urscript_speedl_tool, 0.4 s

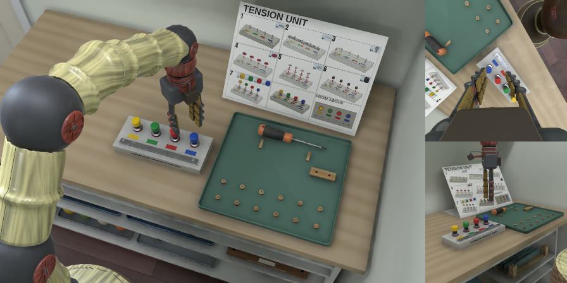R -95 980 732, -1 100 0, -81 -1 -58, 48. Camera 1153, -2 83 56, 100 3 0

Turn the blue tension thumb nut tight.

speedl(in_tool([0.002, 0.007, -0.015, 0.00, 0.00, 0.00]), a=5)
rq_move(140)
